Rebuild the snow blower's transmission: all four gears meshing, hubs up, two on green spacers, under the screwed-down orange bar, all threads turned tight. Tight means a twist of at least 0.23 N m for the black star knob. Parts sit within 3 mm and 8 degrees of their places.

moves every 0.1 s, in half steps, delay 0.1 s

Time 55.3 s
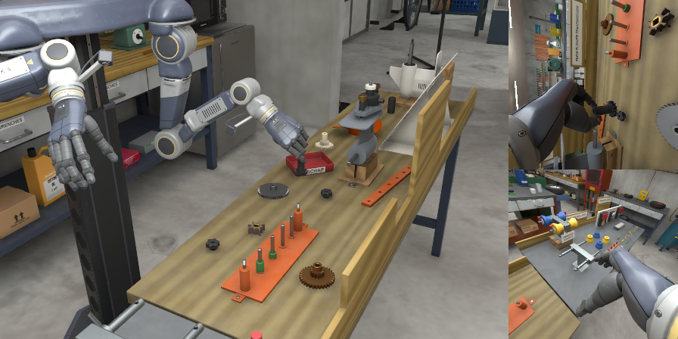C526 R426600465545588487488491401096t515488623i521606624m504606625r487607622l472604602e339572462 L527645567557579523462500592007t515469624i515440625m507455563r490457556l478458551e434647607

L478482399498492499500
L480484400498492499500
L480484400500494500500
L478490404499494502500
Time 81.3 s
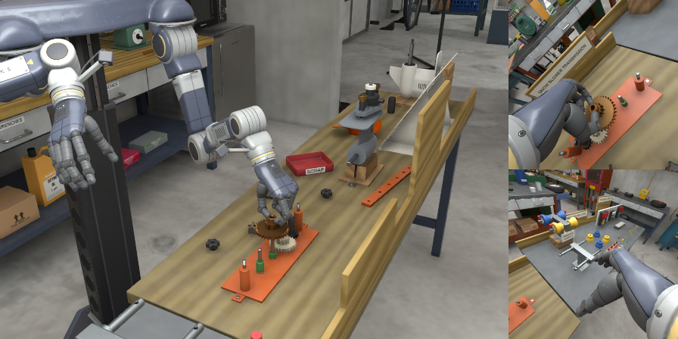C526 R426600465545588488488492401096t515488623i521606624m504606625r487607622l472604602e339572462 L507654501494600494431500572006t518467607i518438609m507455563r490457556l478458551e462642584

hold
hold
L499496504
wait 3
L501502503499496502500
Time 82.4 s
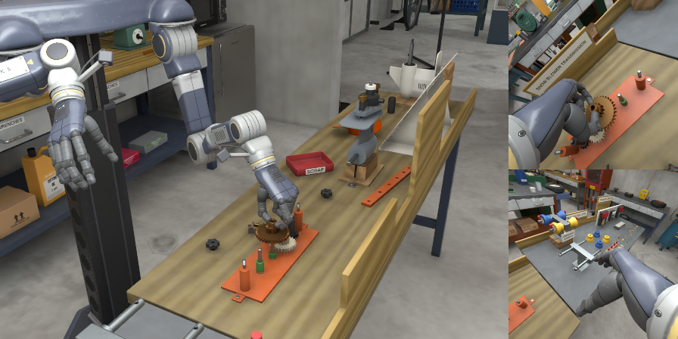C526 R426600465545588488488492401096t515488623i521606624m504606625r487607622l472604602e339572462 L507657501493600494429500570006t518467607i518438609m507455563r490457556l478458551e461642585

L499518502
L499526504
L499530504
L499524504
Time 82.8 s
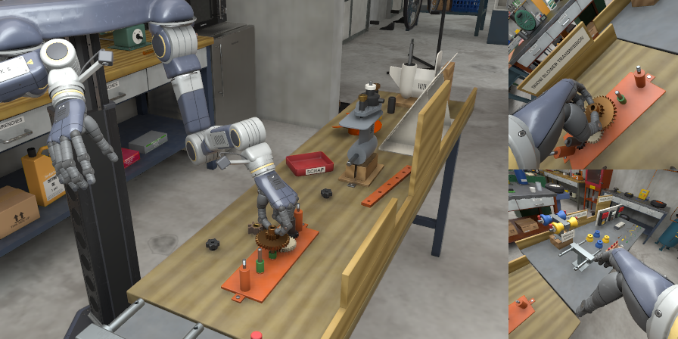C526 R426600465545588488488492401096t515488623i521606624m504606625r487607622l472604602e339572462 L507662501494600494429500570006t518467607i518438609m507455563r490457556l478458551e459643587

L499514504
L499510504
L499508504
L499510504
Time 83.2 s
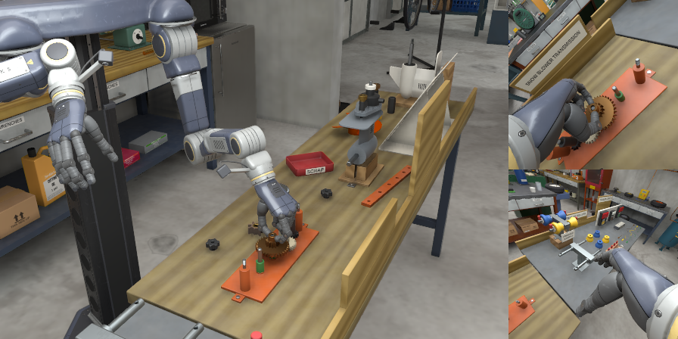C526 R426600465545588488488492401096t515488623i521606624m504606625r487607622l472604602e339572462 L507666501494600494429500570006t518467607i518438609m507455563r490457556l478458551e458644588

L499510504
L499506504
hold
hold
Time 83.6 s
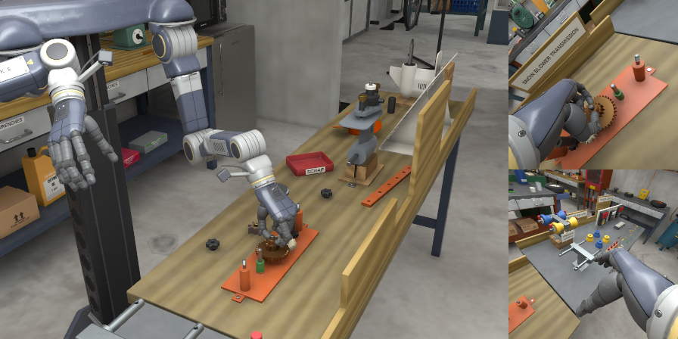C526 R426600465545588488488492401096t515488623i521606624m504606625r487607622l472604602e339572462 L507669502494600494429500570006t518467607i518438609m507455563r490457556l478458551e457644589

L499500502500498500500t501482490i504519487
Lt500494497i501507496
Lt500501500i500499500
L499496504t500502500i500498500
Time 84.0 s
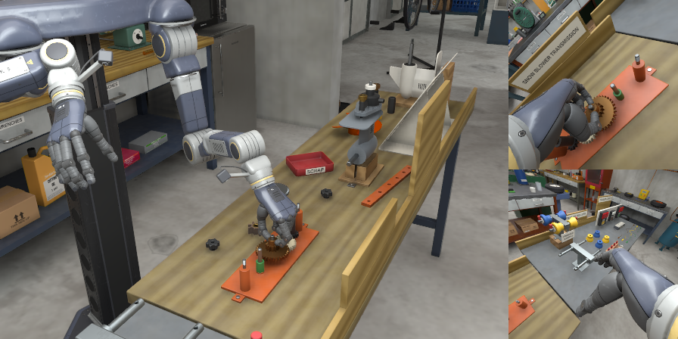C526 R426600465545588488488492401096t515488623i521606624m504606625r487607622l472604602e339572462 L507669501494600494428500570006t518468607i518438609m507455563r490457556l478458551e457644589

L499482504t500504501i500497500
L499468508t500504500i500496500
L498462525501494498500t499508501i499492499m500501505r500502504l501502503
L494466547501484498500i499494499m500500506l500501503
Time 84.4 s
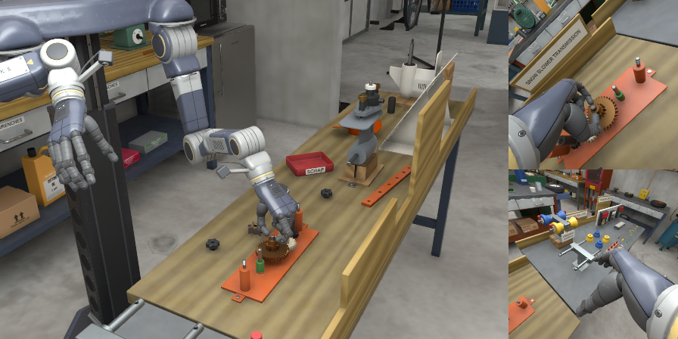C526 R426600465545588488488492401096t515488623i521606624m504606625r487607622l472604602e339572462 L507666502494600494428500570012t518472607i518434609m507455563r490457556l478458551e458644588

L490482571503474499500t499503499m500500506r500502507l500501504
L489500587505468498500m500500506r500500504
L490508596506466496500m500501505r500500504
L490510596506464496500l501500502
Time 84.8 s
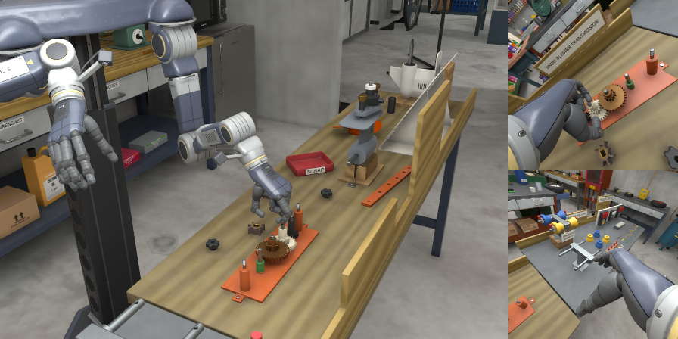C526 R426600465545588488488492401096t515488623i521606624m504606625r487607622l472604602e339572462 L505662516497600495417500556020t517477607i517428608m507456571r490459562l478460555e451646595

L490512596507464498500i500501500r500500502
L490512596507466498500r500500502
L490510596507466498500l500500501
L490510596506466500500r500501501l500500501
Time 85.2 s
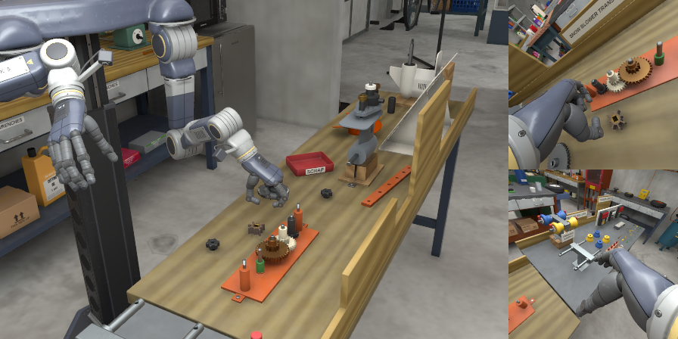C526 R426600465545588488488492401096t515488623i521606624m504606625r487607622l472604602e339572462 L503664538500600499405501531019t517477607i517429608m507456574r490459565l478460557e440647607

L488510595506466500500
L491510594507466498500l500501501
L497510594508464501500
L507510591508464501500
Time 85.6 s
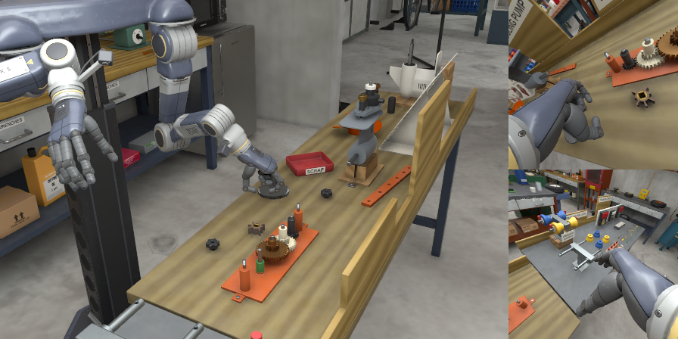C526 R426600465545588488488492401096t515488623i521606624m504606625r487607622l472604602e339572462 L501666559501600503400501505019t517477606i517429608m507456574r490460566l478460558e430646617

L521510587506466500500l501500501
L531508583506468502500
L532508568506472502500
L527510552504478501500
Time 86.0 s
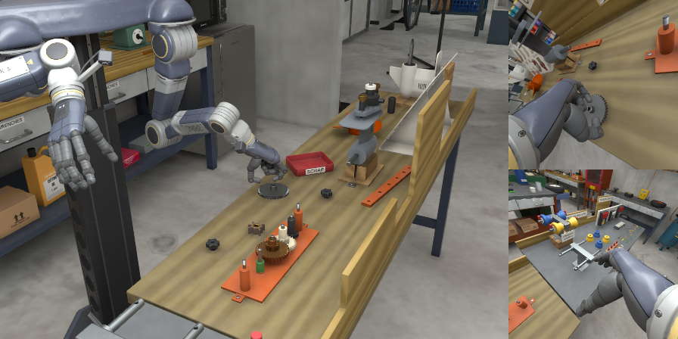C526 R426600465545588488488492401096t515488623i521606624m504606625r487607622l472604602e339572462 L505668578498600508402500479019t517477606i517429608m507456574r490460566l479461560e425644619

L517512531503488499500
L507514515503496499500
L502512507
L499506502
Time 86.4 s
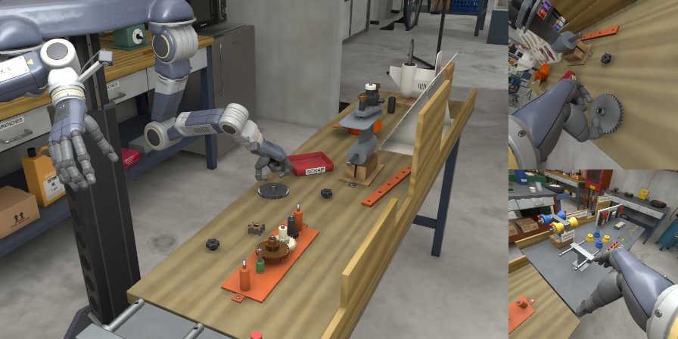C526 R426600465545588488488492401096t515488623i521606624m504606625r487607622l472604602e339572462 L509671586497599510405500468019t517477606i517429608m507456574r490460566l479461560e424644617

L499502502
hold
hold
hold
L498514499
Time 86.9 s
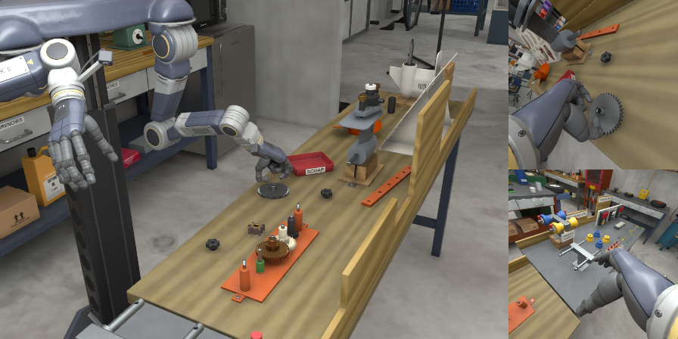C526 R426600465545588488488492401096t515488623i521606624m504606625r487607622l472604602e339572462 L509672586497599510405500468019t517477606i517429608m507456574r490460566l479461560e424644617

L498528499
L499532502
L499528502
L499518502
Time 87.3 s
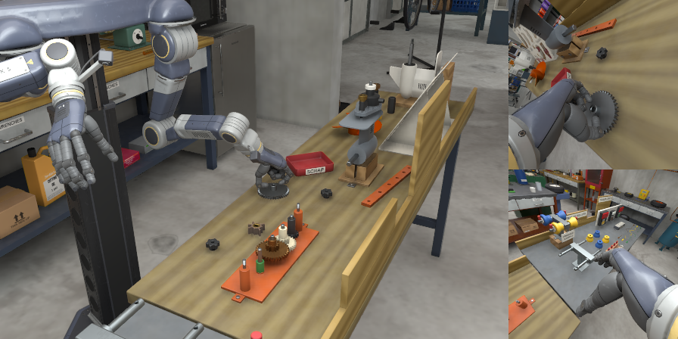C526 R426600465545588488488492401096t515488623i521606624m504606625r487607622l472604602e339572462 L509678586497599510405500468019t517477606i517429608m507456574r490460566l479461560e423644618

hold
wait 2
Lt501495500i501505500
hold
Li501505500
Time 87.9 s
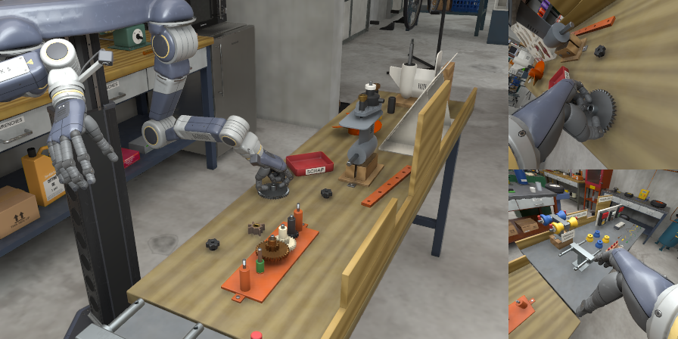C526 R426600465545588488488492401096t515488623i521606624m504606625r487607622l472604602e339572462 L509679586497599510405500468017t517476607i517431608m507456574r490460566l479461560e422644619

Lt500498500i500505500
Li500505500
Lt500498500i500505500
Lt500497500i500500499
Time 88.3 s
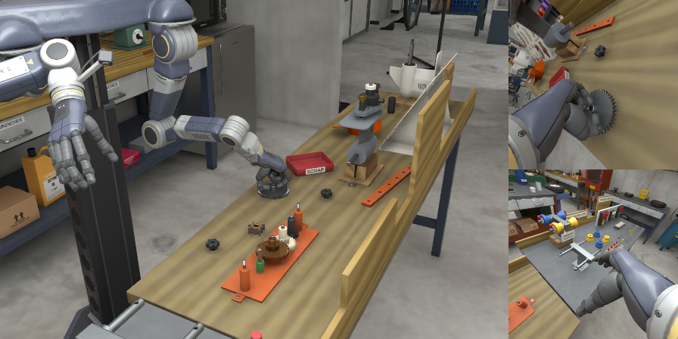C526 R426600465545588488488492401096t515488623i521606624m504606625r487607622l472604602e339572462 L509679586497599510405500468009t517471607i518438608m507456574r490460566l479461560e422644619

Lt500496500
Lt500497498i501506497
Lt501488494i503515493m500500498r500500497l500500498
Lt503480488i505522487m500500497
Lt503477486i505523485m500500497r500500497l501500497
Lt503476486i505523485m500500497r500500497
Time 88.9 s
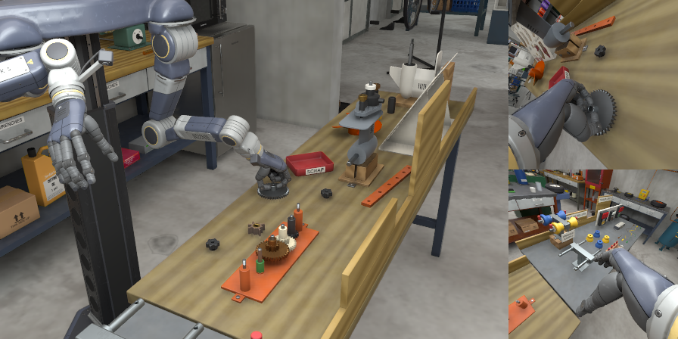C526 R426600465545588488488492401096t515488623i521606624m504606625r487607622l472604602e339572462 L509679586497599510405500468006t517469606i518439608m507456571r490460564l479460558e422644619

L499498502m500500497l501499498
Lt503478486i505523485m500500497r500500497l500500498
L499498502t502482489i504519488m500500497l500500498
Lt501486492i503515491m500500497r500499497l500500498
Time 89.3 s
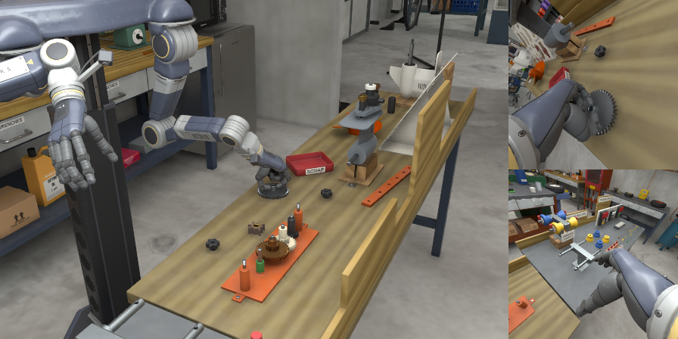C526 R426600465545588488488492401096t515488623i521606624m504606625r487607622l472604602e339572462 L509679586497599510405500468006t518469607i518439608m507456568r490460560l479460555e422644619

L499496502t500489494i502512493m500500497r500499497l500499498
Lm500500497l500499498
Lt501488493i503514492m500499498r500499498l500499498
L500494500t501485492i503516491
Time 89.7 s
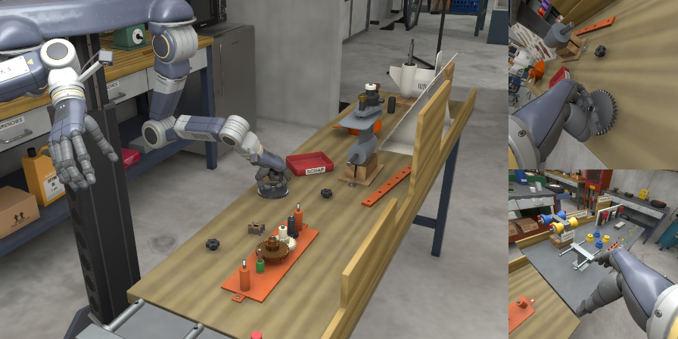C526 R426600465545588488488492401096t515488623i521606624m504606625r487607622l472604602e339572462 L509679586497599510405500468006t518469607i518439608m507456564r490459557l478459552e422644619

Lt502483490i504518489m500499499r500499499l500499499
L500496500t501481488i502520487r500498499
Lt503478487i502522485
Lt503476485i505524483
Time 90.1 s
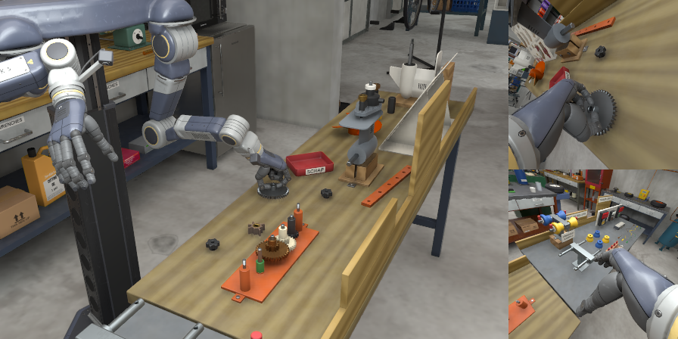C526 R426600465545588488488492401096t515488623i521606624m504606625r487607622l472604602e339572462 L509679586497599510405500468007t517469607i518439609m507455563r490457556l478458551e422644619

L499488502
L498472499t503476484
L496456486
L495440465499504502500
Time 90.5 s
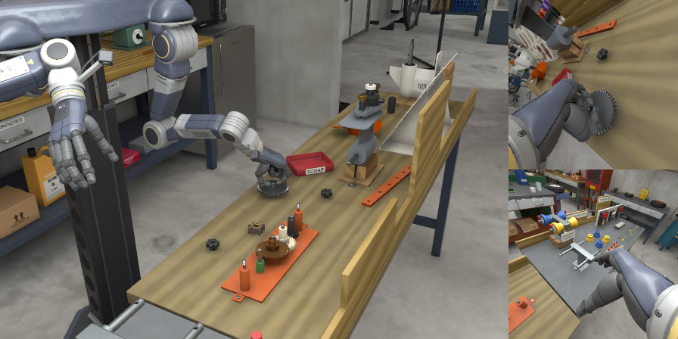C526 R426600465545588488488492401096t515488623i521606624m504606625r487607622l472604602e339572462 L509675586497599510405500468006t518469607i518439609m507455562r490457556l478458551e423644618

L491438440500508500500
L483452420500510500500
L476468409500510500500
L471478405500510500500
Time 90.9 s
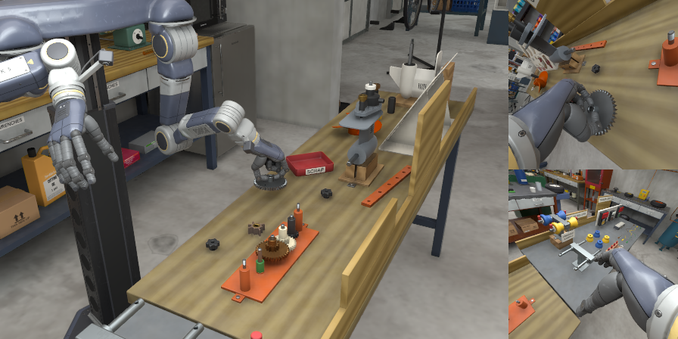C526 R426600465545588488488492401096t515488623i521606624m504606625r487607622l472604602e339572462 L506664571497599510403500474006t518468607i518439609m507455562r490457556l478458551e433647613

L470484403500510500500
L470486403499510502500
L474486402497510501500
L479486402498510499500
